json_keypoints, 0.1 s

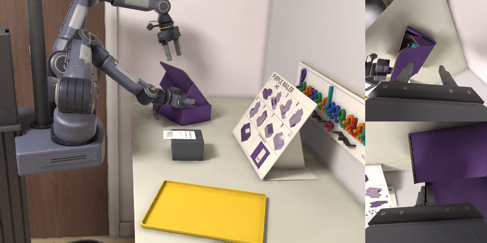R 585 77 953, 95 19 -26, -20 98 2, 2. L 576 271 1110, 26 -10 -96, 80 58 15, 68. Base. Camera -141 -1544 1518, 37 86 -35, 93 -38 4
{"right": {"points": [471.2, 53.9, 984.2, 587.0, 66.3, 953.0, 582.7, 88.0, 953.5]}, "left": {"points": [545.4, 282.9, 1225.7, 611.2, 296.1, 1116.9, 540.9, 245.1, 1103.7]}, "base": [0.0, 0.0, 0.000]}

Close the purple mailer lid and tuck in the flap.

{"right": {"points": [471.5, 54.1, 983.9, 587.3, 66.1, 952.7, 582.9, 88.6, 953.2]}, "left": {"points": [561.5, 255.3, 1227.9, 620.4, 266.1, 1115.0, 543.1, 225.5, 1105.0]}, "base": [0.0, 0.1, 0.000]}
